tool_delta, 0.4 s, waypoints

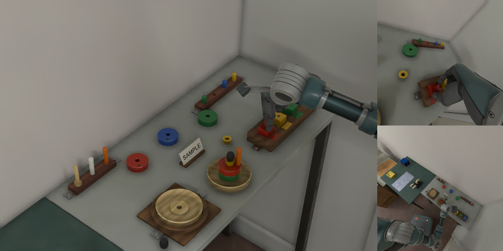R 219 1010 1261, 1 100 1, -8 -1 100, 14, tips 16 26 125, 15 67 126, 7 43 71, -10 40 64, -21 40 58. Base. Camera 1077, 1 63 78, 100 -2 0

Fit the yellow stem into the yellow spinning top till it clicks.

R500500496t499500500i500500500m499500503r500500502l501500502
